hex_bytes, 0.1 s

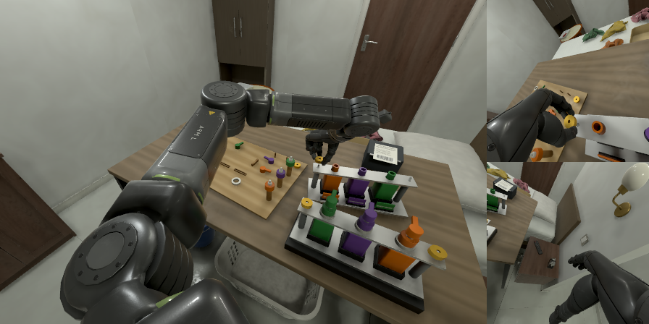R 483 206 -149, 0 100 0, 81 0 59, 96, tips 15 -12 123, 21 106 124, 4 106 125, -13 107 122, -28 104 102. L 235 405 520, 0 100 0, 31 0 -95, 19, tips 16 -29 124, 24 -62 125, 6 -64 125, -11 -43 56, -22 -42 51. Base. Head 54 37. Camera 1397, -2 62 78, 100 3 0

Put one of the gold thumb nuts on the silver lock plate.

8008008008008008000008008008008008008008008008008008008008008008007FC7FD7FF800800800F49800800800800800800800800800800800800800800800800800800800800
